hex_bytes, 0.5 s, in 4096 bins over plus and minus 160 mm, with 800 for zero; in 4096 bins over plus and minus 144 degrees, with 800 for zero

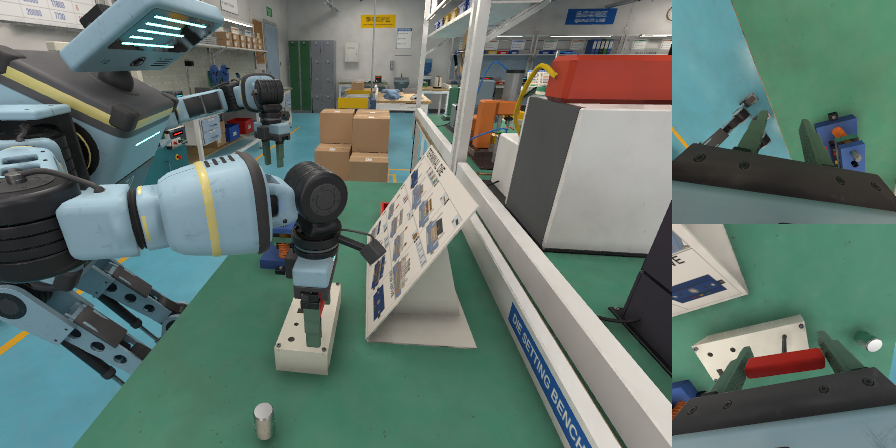R -25 363 440, 1 100 0, -12 0 -99, 89. L -195 283 1084, 0 100 -1, 80 -1 -60, 45. Base. Camera 449, 0 42 91, 100 0 0

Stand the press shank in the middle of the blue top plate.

8008076478077FF80034A80080080080080080097C800800800
